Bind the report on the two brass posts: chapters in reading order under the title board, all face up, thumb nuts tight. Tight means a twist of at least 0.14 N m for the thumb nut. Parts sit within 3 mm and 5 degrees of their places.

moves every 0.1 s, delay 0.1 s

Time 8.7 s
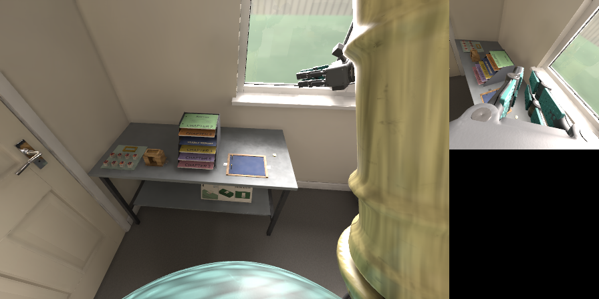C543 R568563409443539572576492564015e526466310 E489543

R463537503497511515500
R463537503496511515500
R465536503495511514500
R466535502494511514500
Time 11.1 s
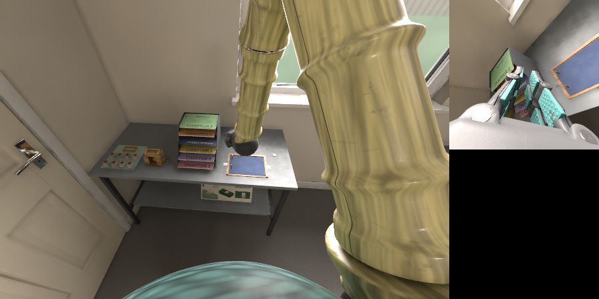C543 R507629414483554582534582453015e524483333 E489543

R489513499490511512500e507503506
R490513499490511512500e504504506
R490512500490510512500e508504507
R490512500490510512500e513504508
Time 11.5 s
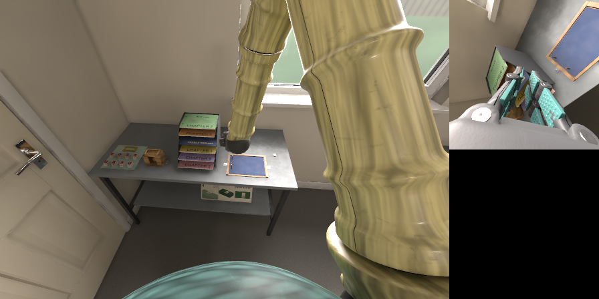C543 R503635414485563576510578438015e527485336 E489543

R491512500490510512500e516505509
R491512499490510512500e517505510
R492510499490511512500e517505510
R491510499490511512500e518506510
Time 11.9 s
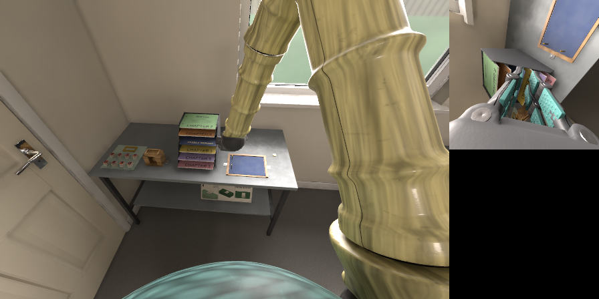C543 R499640414484571569486567427015e533487340 E489543

R492510499490510511500e518507510
R493510500490510511500e518508510
R493509500490510512500e519508510
R492509500490510512500e520509510
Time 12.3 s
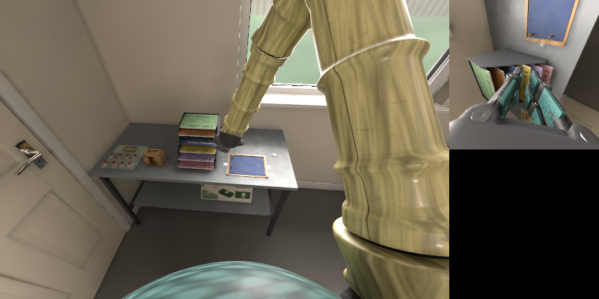C543 R496645413482578560463551423015e540490344 E489543

R493509499490510512500
R493509499490510512500
R494508500490510511500
R493508499489510511500
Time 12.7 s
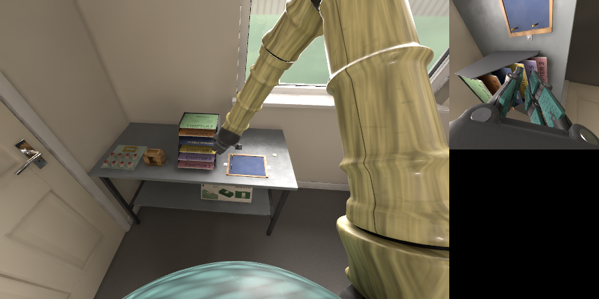C543 R493649413477583551444532424015e548494348 E489543

R493508499489511512500
R494507500490511512500
R495508499490510511500
R494507499489510511500
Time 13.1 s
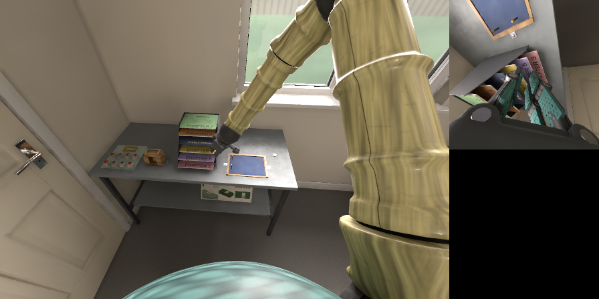C543 R490652413470585542428509431015e556499353 E489543

R494506499489510512500
R494507499489510512500
R495507500489509512500
R495506500489509511500
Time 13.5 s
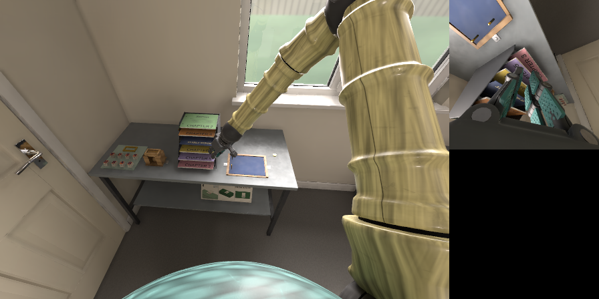C543 R487655413461586533419485443015e564506356 E489543

R495507499489510511500
R494506499489510511500
R496506500489510512500
R496506500489509512500
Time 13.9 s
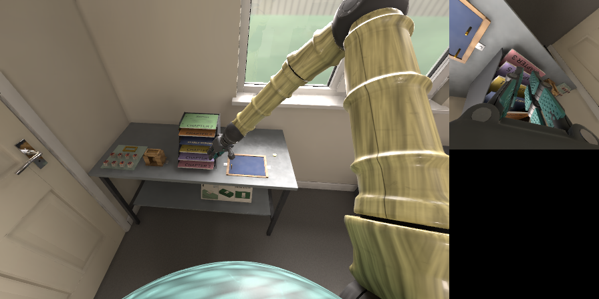C543 R485658413451583526416463460015e573513360 E489543

R496506500489509512500
R495505499489510511500
R496505499489510511500
R496505499489509512500
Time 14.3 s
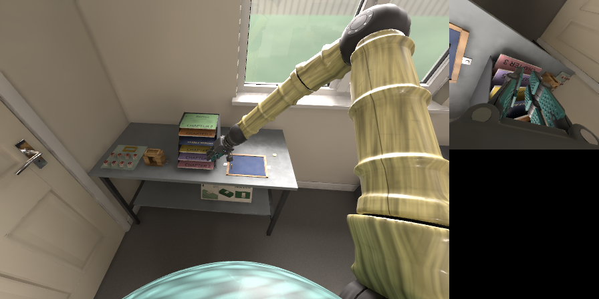C543 R483661413441578520420444481015e582522363 E489543

R496506500488509512500
R496505500488509512500e518522504
R496504499489509512500e518524504
R496504499489509512500e520525503
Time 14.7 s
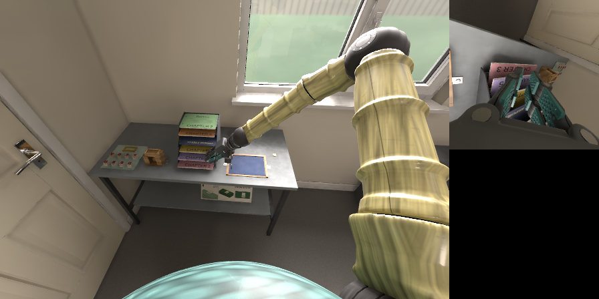C543 R482663412430570516430429502015e590532364 E489543

R497504500488508512500e520526503
R497505500488508512500e520527502
R496504500489508512500e517527502
R496505499489509512500e517527501
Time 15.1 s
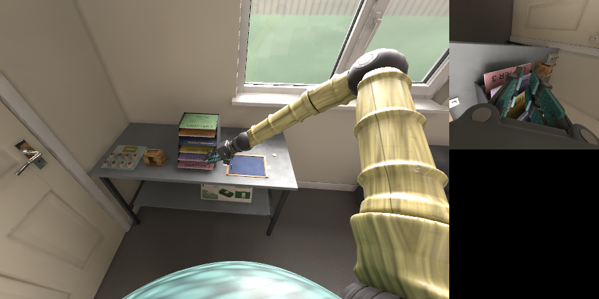C543 R480665412421559514445420524015e597543365 E489543

R496504499488509512500e516528501
R497504500488508512500e516527500
R498503500488508512500e516528499
R497504499488508512500
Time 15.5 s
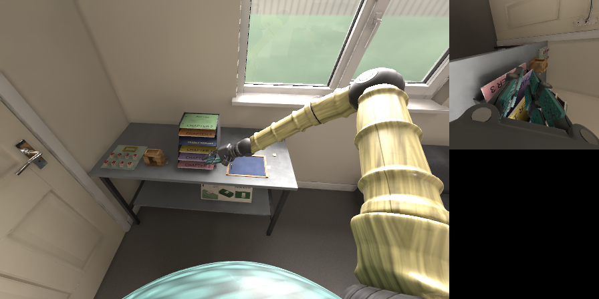C543 R478667412413547515463419545015e604554366 E489543

R497504499488508512500
R497503500489507512500
R499502501494504508500
hold
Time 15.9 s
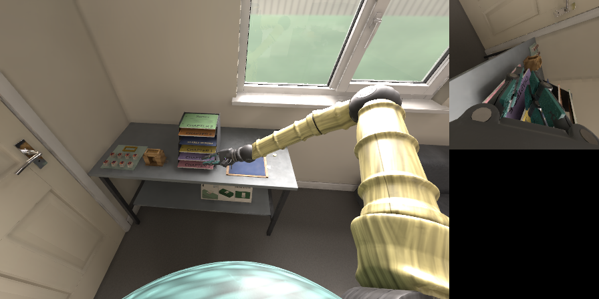C543 R477668412408536517481422560015e608563365 E489543

hold
R499500499500500500500
R499500499499501501500
R498501500495503505500
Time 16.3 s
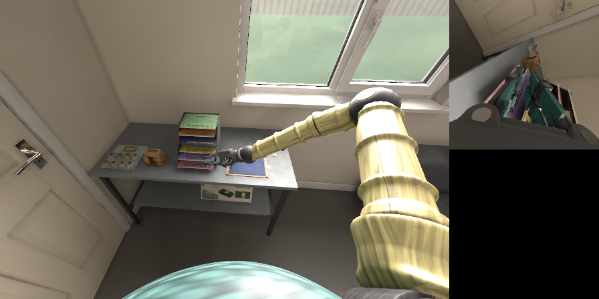C543 R477668412408535517482422560015e609564365 E489543

R498502500490506509500
R498504500488507512500
R498504499488508513500
R497504500488508513500
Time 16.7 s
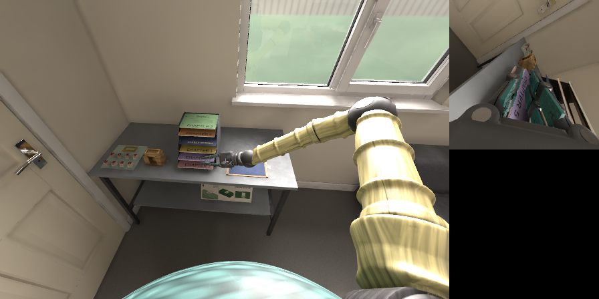C543 R476669412405523522500432573015e611574364 E489543

R498503500489507513500
R498503500489507513500
R498503500488507513500
R498504500488507513500
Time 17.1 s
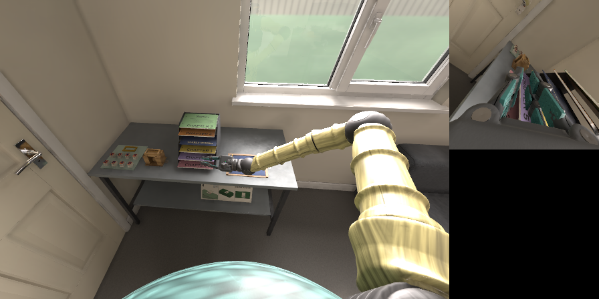C543 R476671412405511528518445582015e613582364 E489543

R498503500489507513500
R498503500489507513500
R498503500489507513500
R498503500489507514500
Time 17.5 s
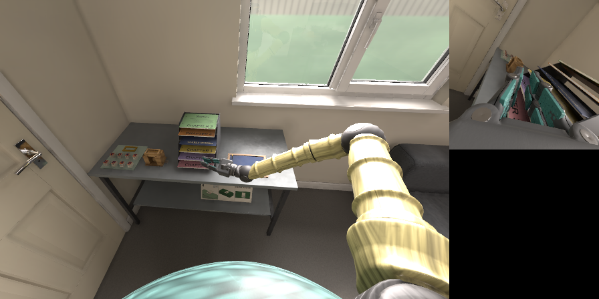C543 R475672413408497538537468587015e613594362 E489543

R498503499489507514500
R498503500489507514500
R498503500489507514500
R499503500489507514500
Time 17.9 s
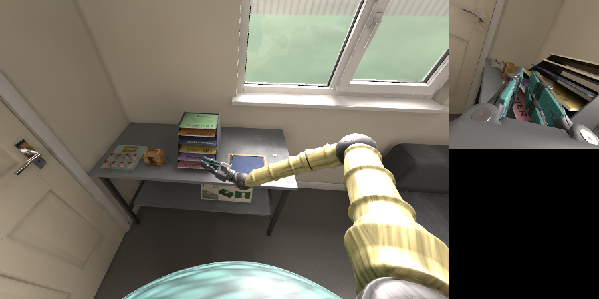C543 R474674413414486549550493586015e612604360 E489543

R499502500490507514500
R499503500490507514500
R499503500490507514500
R499503500490507514500
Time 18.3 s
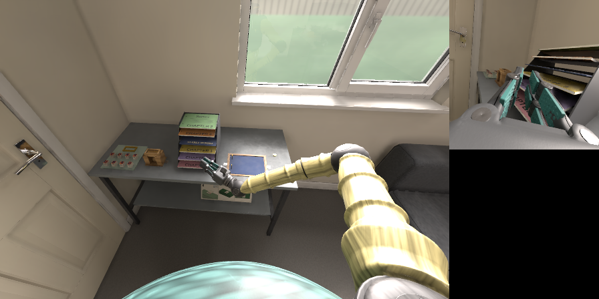C543 R474675413422478559557514581015e611612359 E489543

R498503500490507514500
R498502500490507514500
R499503500490507514500
R500503500490507514500
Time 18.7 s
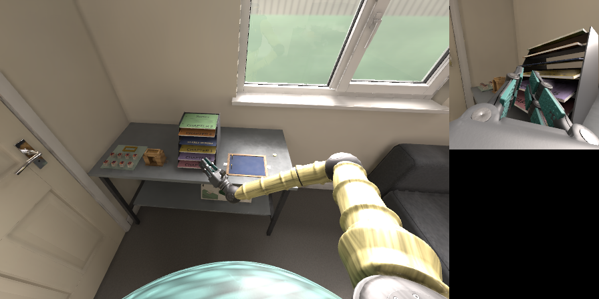C543 R473676413435473571559541570015e608623357 E489543

R499503500490507514500
R498502500491508515500
R499503500491508515500
R500503500491508514500
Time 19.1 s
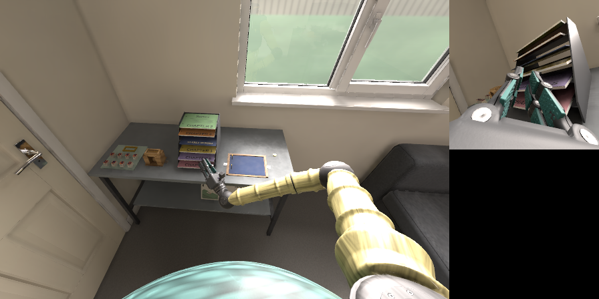C543 R473677414450471582554563556015e604632354 E489543

R499502500491508514500
R499502500491508514500
R499503500491508514500
R499502500491508515500
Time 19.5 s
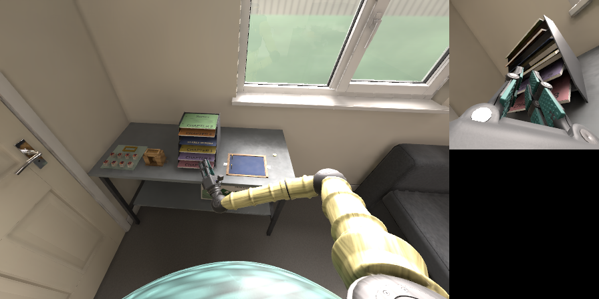C543 R473678414466474590544580540015e600639352 E489543

R499503500491509515500
R500503501492509514500
R499503500492509513500
R499503500491509514500
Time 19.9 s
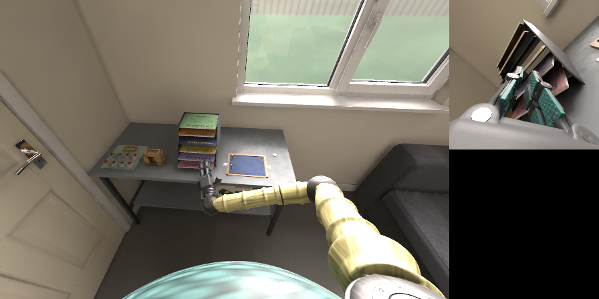C543 R473679414482481597530593524015e594647349 E489543

R499502500491509514500
R499503500492510513500
R499502500492510513500
R499503500492509513500
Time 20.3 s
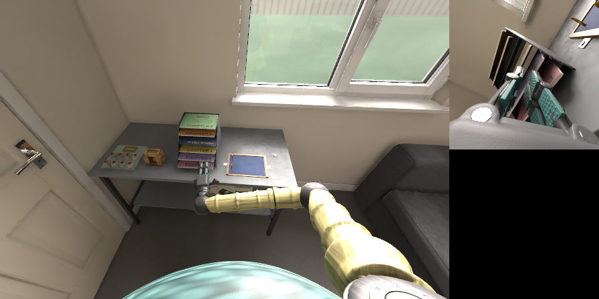C543 R473681415499492600512599508015e588654346 E489543

R498503501492509512500
R495507502495506508500
R492508503
R495506503
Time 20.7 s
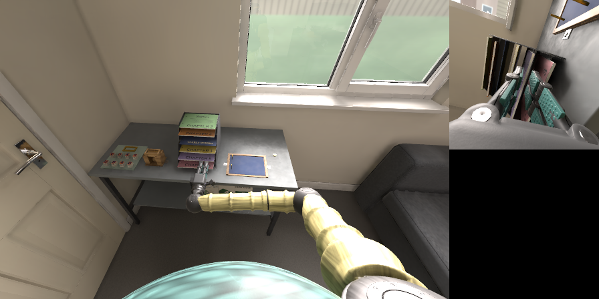C543 R471683416508500600500600500015e583658344 E489543

R497503501500500500500
hold
R499500500
hold
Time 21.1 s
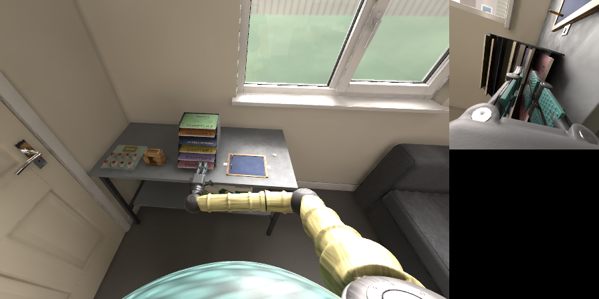C543 R470684416508500600500600500015e582659344 E489543

hold
hold
R506498505
R511496511
R510496517
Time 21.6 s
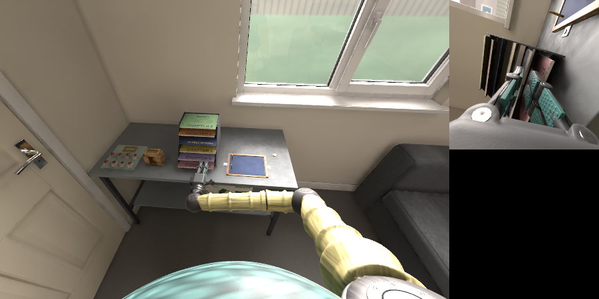C543 R472683418508500600500600500015e584658345 E489543

R506498519
R504499520
R502499518
R501499510
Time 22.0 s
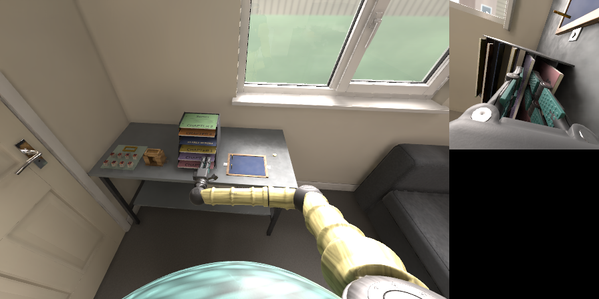C543 R474683426508500600500600500015e584656346 E489543

hold
hold
hold
R500500500500500500484
hold
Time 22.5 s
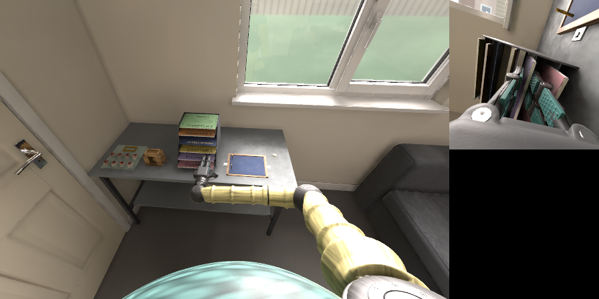C543 R474683427508500600500600500015e584655347 E489543

hold
hold
R500499498
R499496491
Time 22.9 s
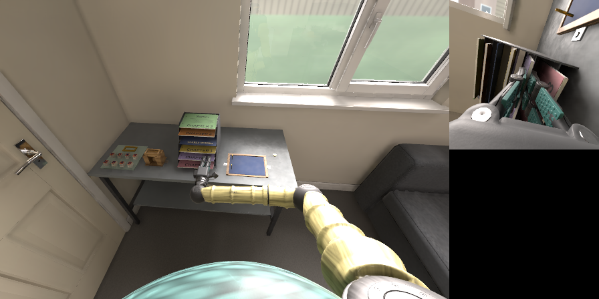C543 R474683427508500600500600500005e584655347 E489543

R498494481
R497495468
R496498457
R495499451
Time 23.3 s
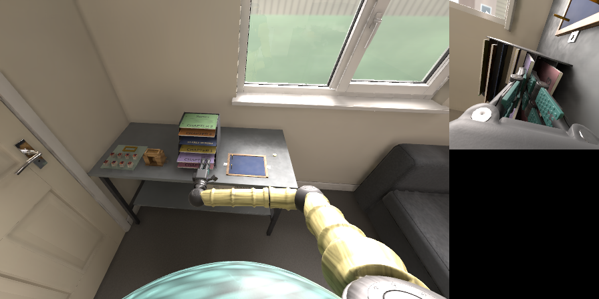C543 R474681417508500600500600500005e586657344 E489543

R495499450
R495499453
R498499459
R507500466e507504493
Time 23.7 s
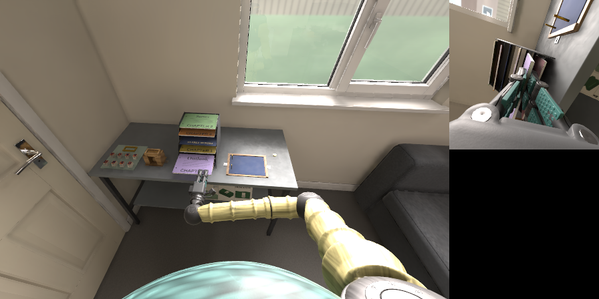C543 R472681396508500600500600500005e586663340 E489543

R518499475500500500500
R529498485500500499500
R538498492
R546497495500500499500
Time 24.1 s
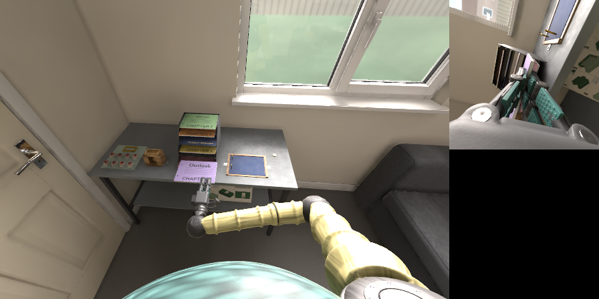C543 R481681387508501600501600499005e598661337 E489543

R550497496
R552497496500501500500
R551497496499501499500
R551497496
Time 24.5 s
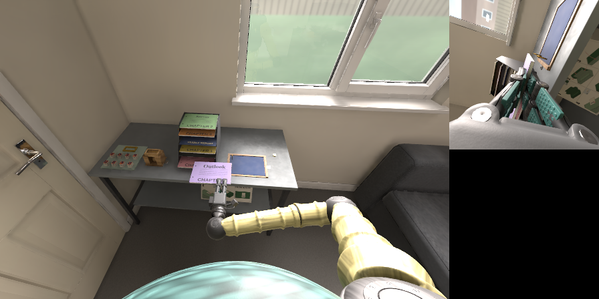C543 R500680385508502600502600498005e613655333 E489543

R551497496
R552497496500501499500
R550497499
R547497509499501499500
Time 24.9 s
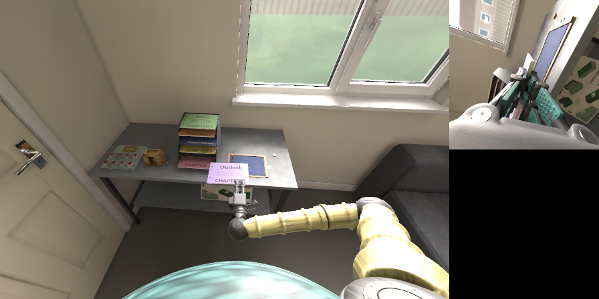C543 R523679383508503600504600496005e634644325 E489543

R542498521499500499500
R533498533499500499500
R524499542499500499500e512482498
R518499545498500499500e505487502
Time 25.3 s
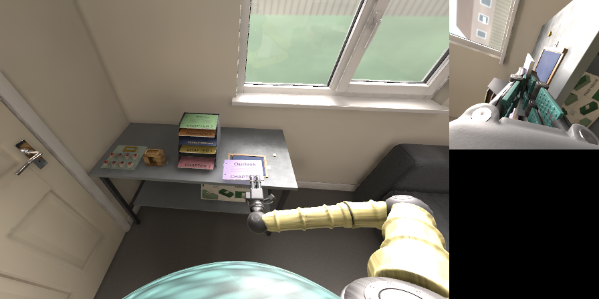C543 R542678394508505600506600494005e648630320 E489543

R516500542498501499500e503489504
R512501533
R507502522
R502502510
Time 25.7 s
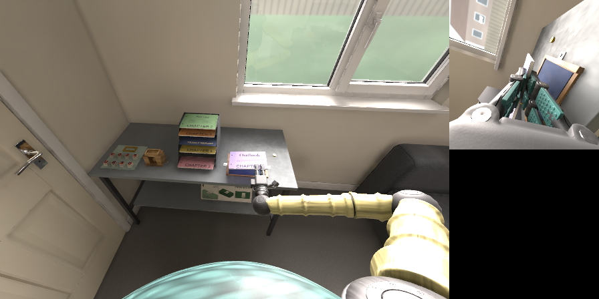C543 R548679410509507599507599492005e649627321 E489543

R500500503
hold
hold
hold
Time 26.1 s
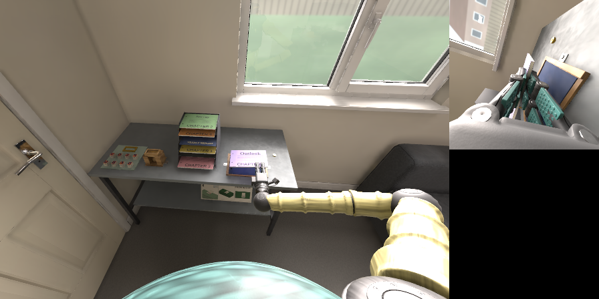C543 R549679412509507599507599492005e649626322 E489543

hold
hold
R498499500
hold
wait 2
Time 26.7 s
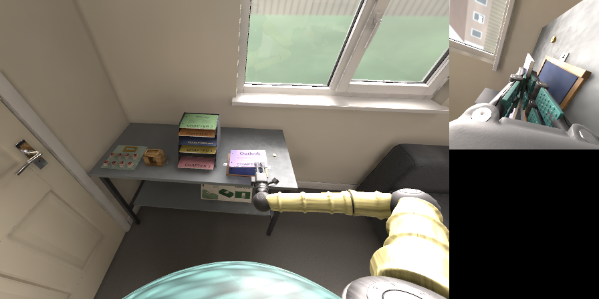C543 R549679412509507599507599492005e648627322 E489543

R499504503502500499500
R498509506502500497500
R498509505
R499505503
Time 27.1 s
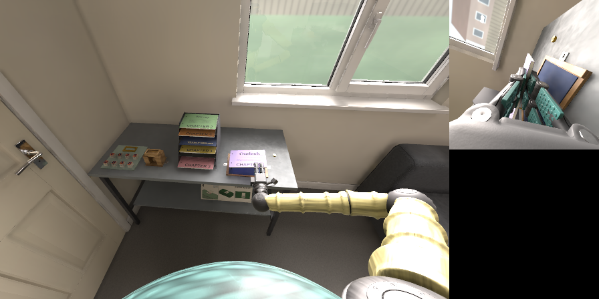C543 R548682414509506599510599494005e647628323 E489543

R499503501
R499503500
R499505500
R500507499
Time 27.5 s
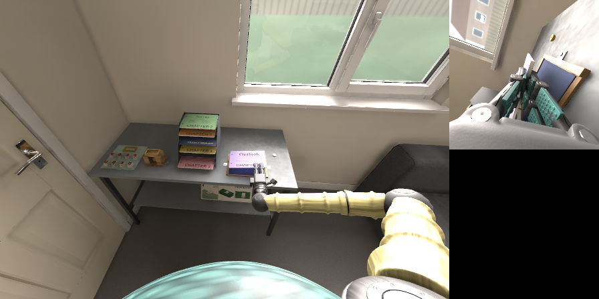C543 R548683415509506599510599493005e646629323 E489543

R500510499
R499513499
R499515500
R499514500
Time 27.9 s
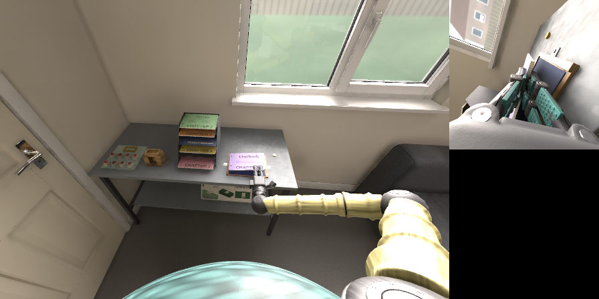C543 R548690414509506599510599493005e644632324 E489543

R499508500
hold
hold
hold
R500499499500500500510
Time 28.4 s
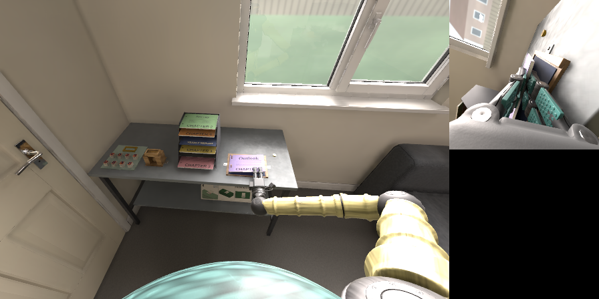C543 R548692414509506599510599493005e643632324 E489543

hold
hold
hold
R496500497
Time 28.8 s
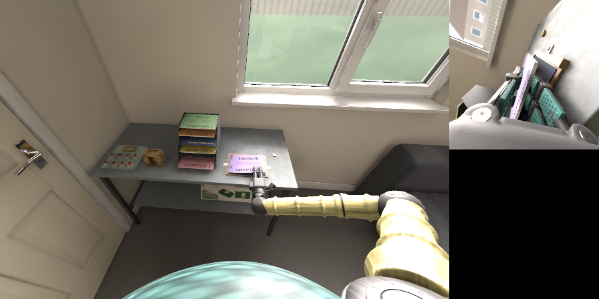C543 R548692414509506599510599493016e643632324 E489543

R490500490
R482499481e493512499
R475499474
R471497475501500500500
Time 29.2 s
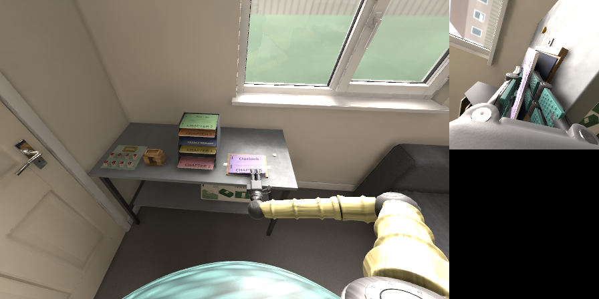C543 R541692407509506599510599493016e641636324 E489543

R468492485
R466488497501500501500
R465483509501500502500
R463479516
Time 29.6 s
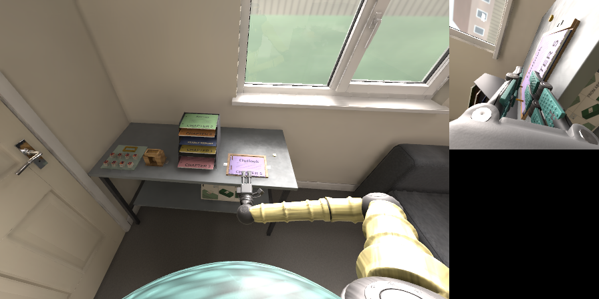C543 R527687405509505599508600495016e632641329 E489543

R460477519501500501500
R458476519501500502500
R457475519501500502500e467507520
R458475520501500502500
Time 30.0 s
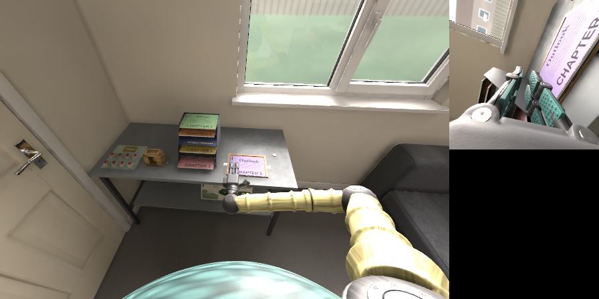C543 R511678412509504599506600496016e622643336 E489543

R458476519502500502500
R458476519502499502500
R458475519501499502500
R459476519501500502500
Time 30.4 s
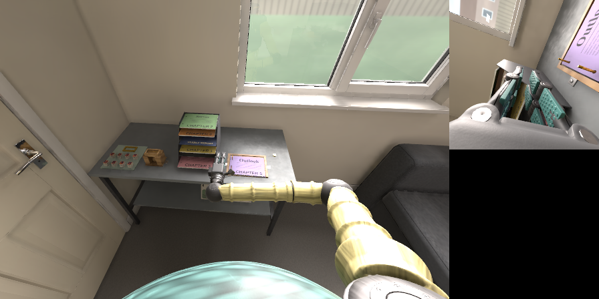C543 R491666422509501600503600498016e603644347 E489543

R459476519501500502500
R465480522501499502500
R474483528
R485490529500500501500
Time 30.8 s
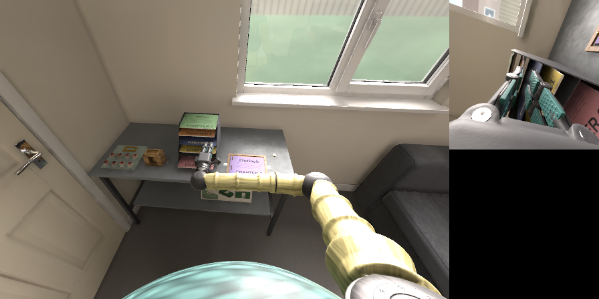C543 R476657432509500600501600500016e588643354 E489543

R494494525
R499499516
R501500507
R501500502
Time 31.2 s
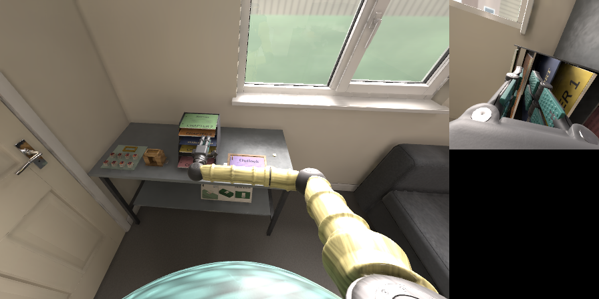C543 R474656440510500600500600500016e585641356 E489543

hold
hold
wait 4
R501500500
hold
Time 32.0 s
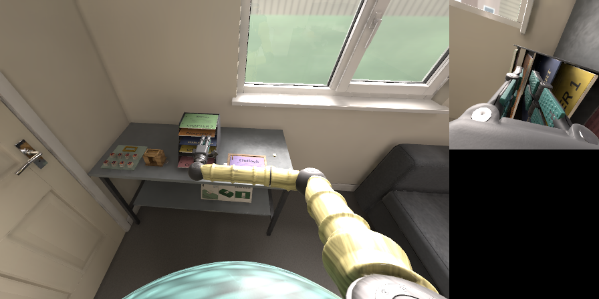C543 R475656440509500600500600500016e586641356 E489543

R500500499
hold
R499500501
R500501507
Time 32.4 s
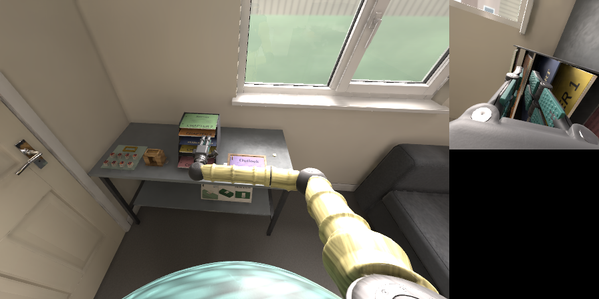C543 R475656440509500600500600500016e586641356 E489543

R500501512
R500501516
R501500517
R501499515
